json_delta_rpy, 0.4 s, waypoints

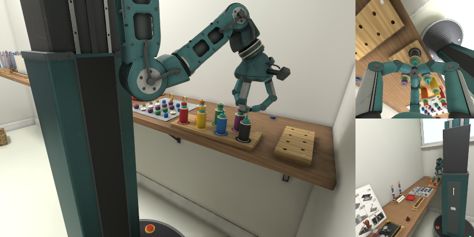R 267 231 101, 0 0 -100, -91 -42 0, 15, tips 0 -17 136, 13 7 136, -13 8 136. Base. Camera 373 -322 278, -49 80 -36, 85 53 3

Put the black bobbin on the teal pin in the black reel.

{"arm": {"position": {"x": -0.5, "y": -2.8, "z": -6.9}, "grip": 0.00, "thumb": {"thumb_x": 0.0, "thumb_y": 6.8, "thumb_z": -3.9}, "index": {"index_x": -9.4, "index_y": -5.7, "index_z": -7.1}, "middle": {"middle_x": 9.2, "middle_y": -5.5, "middle_z": -6.2}}}
